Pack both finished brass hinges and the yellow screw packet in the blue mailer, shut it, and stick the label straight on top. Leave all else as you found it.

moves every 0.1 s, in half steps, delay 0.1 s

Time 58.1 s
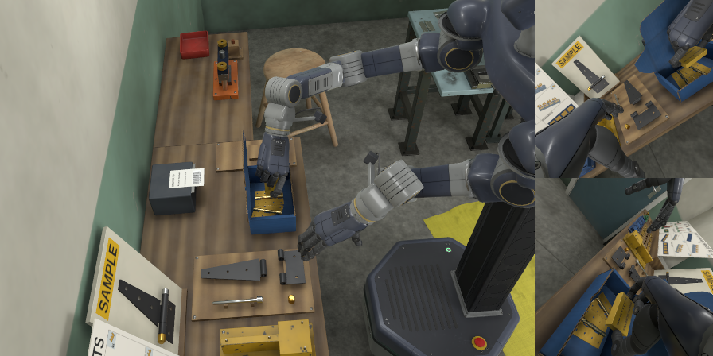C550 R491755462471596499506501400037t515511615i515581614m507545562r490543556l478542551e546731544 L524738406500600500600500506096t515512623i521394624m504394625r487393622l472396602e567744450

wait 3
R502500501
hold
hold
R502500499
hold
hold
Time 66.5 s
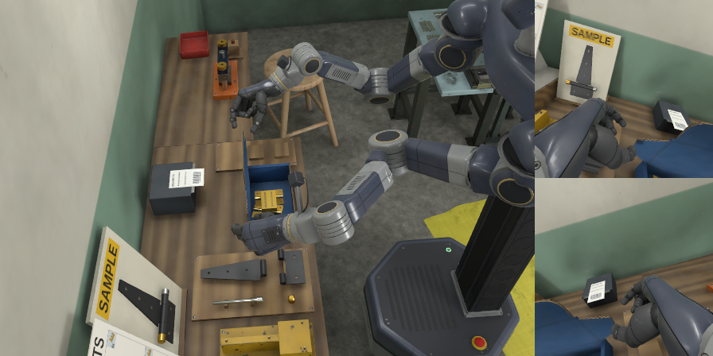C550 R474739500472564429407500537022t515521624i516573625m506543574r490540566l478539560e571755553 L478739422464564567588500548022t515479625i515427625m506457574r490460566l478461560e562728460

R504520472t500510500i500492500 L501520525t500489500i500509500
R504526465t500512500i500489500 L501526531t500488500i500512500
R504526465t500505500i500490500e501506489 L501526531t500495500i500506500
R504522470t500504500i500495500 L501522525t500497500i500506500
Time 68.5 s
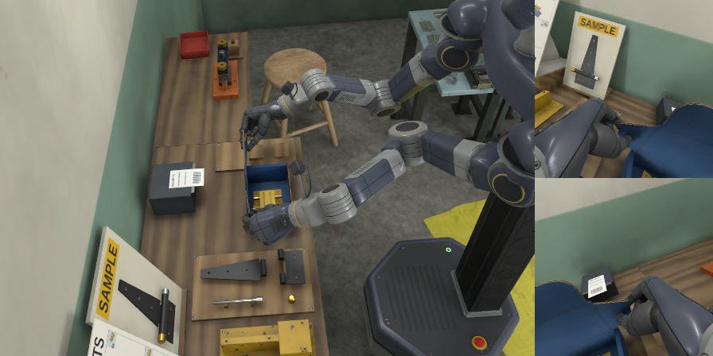C550 R476747489456564438419501558000t514541624i516554625m506543567r490540560l479539554e573760543 L479747432449565557574500567000t514460624i517446625m506456567r490460559l479461554e579731474

R517500489501538502500 L517500509500460500500
R527500484500534500500t503511496i502488495m500500497r500501498l500501498 L524502518500466500500m500500497l500499498
R535502477500528500500 L531502526500472500500
R539506470501516502500 L533506534500484500500i502512495m500499498r499499499l500499499
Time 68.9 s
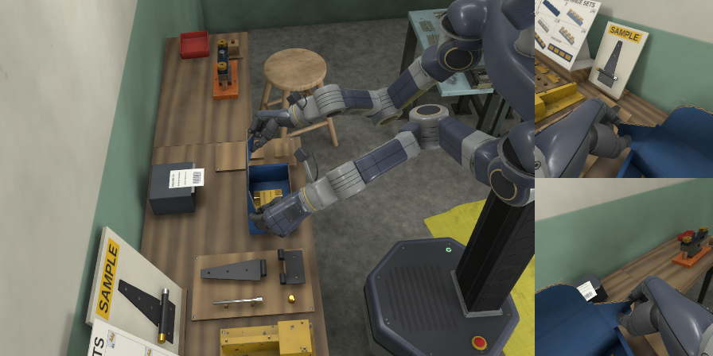C550 R480748488441564451437500577000t514542623i516555626m507544564r491540557l479540552e572762536 L484748434435564541554500584000t514458623i516445625m506456564r490459557l479460552e592726483

R539506461t504508497m500501499r499502499l500501499 L530508539
R529508458 L523508541
R519508459 L512508542t501492497r500498499l500499500
R512506469t500511496r500501500l500501500 L505506532
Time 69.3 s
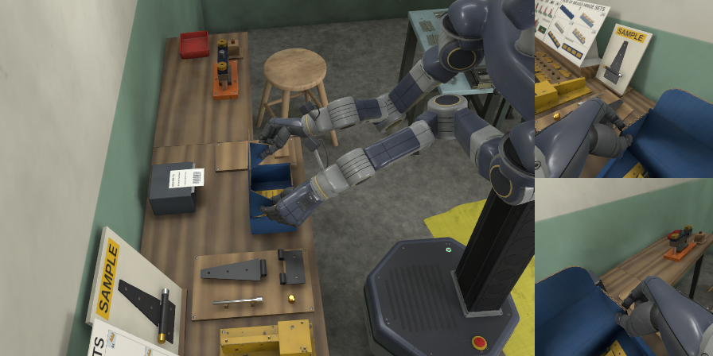C550 R486749482438564453439500580000t517540624i516555625m507544563r490542556l478541551e574764533 L489749441434564539552501586000t517459624i516445625m506455563r490458556l478459551e600724486

Rt498510497
R503504482
R503504482
L499504511t498491497
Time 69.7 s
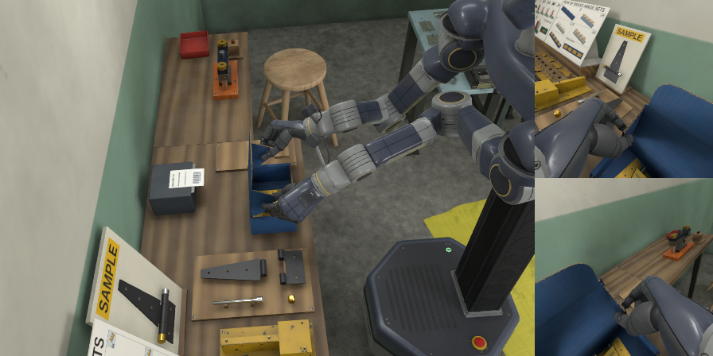C550 R486749481438564454440499580000t517541624i516557626m507544563r490543556l478542551e573763532 L489749442433564538551501586000t517459624i516444626m506455563r490457556l478458551e602723487

R507508481496500501500t498508497 L504508513505498503500
R513514480493506506500e514506498 L509514516509490508500
R517520478492508509500 L511518517509486510500
R517522480493506511500 L511522517507488510500
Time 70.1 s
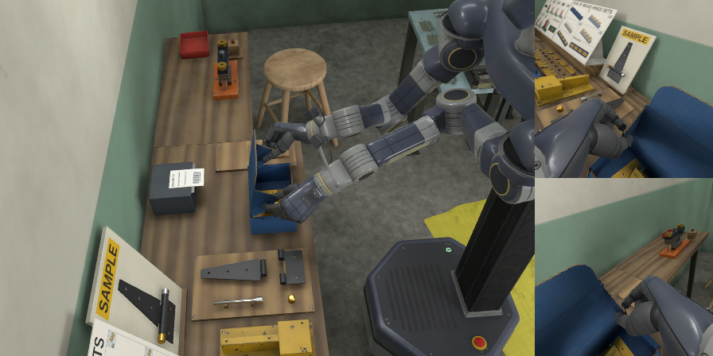C550 R488750481431559457446499584000t517541624i516557626m507544563r490543556l478542551e576765531 L490750443427559534543501590000t517460624i516444626m506455563r490457556l478458551e607721489

R515526481493502511500 L511526516507494510500t497491497
R514528483492498509500 L510528512509500510500
R511532486492494509500t499508497 L507530508509504510500i502514495
R509532487492492509500 L506530507507504510500t500491497
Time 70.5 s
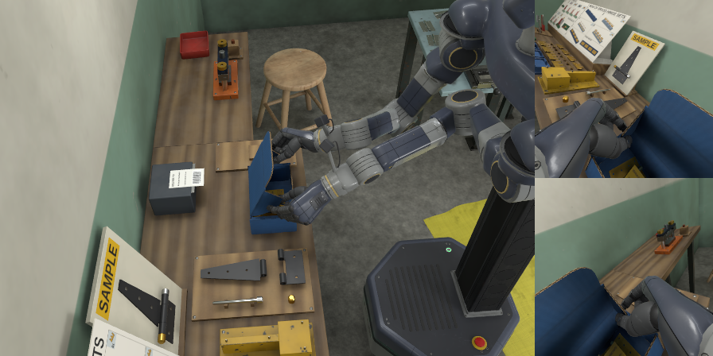C550 R490753480425549457449499586000t515539624i516557626m507544563r490543556l478542551e584769531 L493754443420549533539501592000t514460624i517443626m506455563r490457556l478458551e613727487

R507528494493486506500 L505528503507498510500
R502524501495480504500 L504524499510492512500t502491497
R499518504494476502500 L501520498508490514500
R499510504494476502500t501508498i502488496 L503514495506490515500
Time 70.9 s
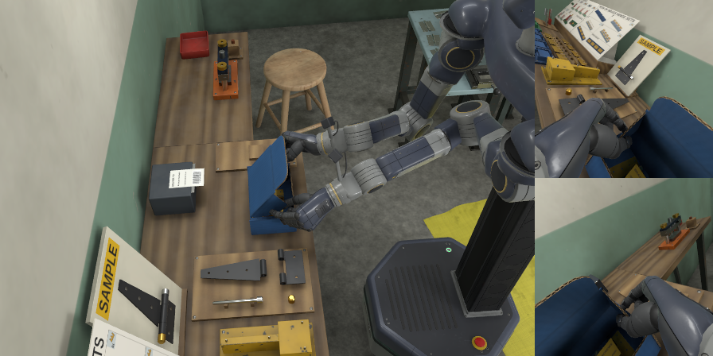C550 R491757482427544447441499581000t514538624i516557626m507544563r490543556l478542551e596772532 L494757442413538530533501594000t514461624i517446625m506455563r490457556l478458551e616730486

R501504502496484501500t501504499i501496499 L501510498505494509500
R502500499t500502499i500501500 Lt501489496i502510496
R504500499t499501499i499502500
R511498501t500500499i499503500
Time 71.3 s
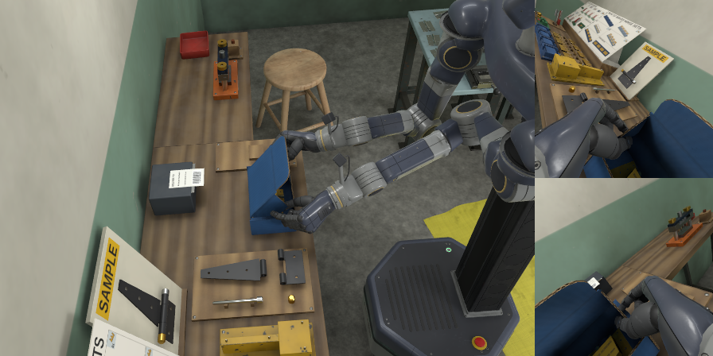C550 R491757482430542442436500577001t514535624i516559626m507544563r490543556l478542551e600773531 L494757442410533528530501595000t515461624i518447625m506455563r490457556l478458551e617730486

R528498504
R542496507t500499500i500502500 L500506500
R543492525t500492500i499508499m500498503r500499504l500500502
R534484546502498501500t501497500i500502499m500499507l501498505
